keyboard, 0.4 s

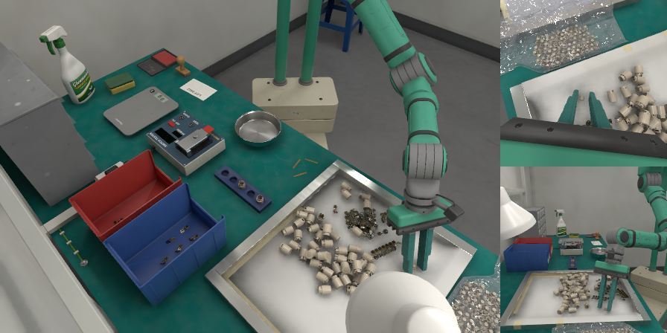R 375 792 356, 10 90 -42, -97 0 -23, 26. Camera 812, -2 76 65, 100 2 0

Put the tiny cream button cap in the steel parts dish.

> f2 s1
